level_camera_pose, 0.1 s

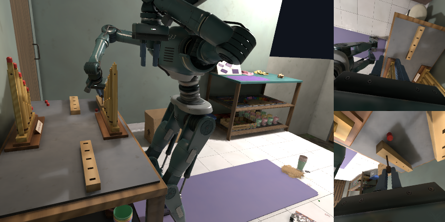R -351 354 1209, 6 81 58, -99 0 10, 12. L -53 92 736, 0 100 1, -91 0 -42, 31. Base. Camera 456, 3 33 94, 100 -8 0
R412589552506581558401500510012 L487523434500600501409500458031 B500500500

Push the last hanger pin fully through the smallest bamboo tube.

R412582552506581558401500510000
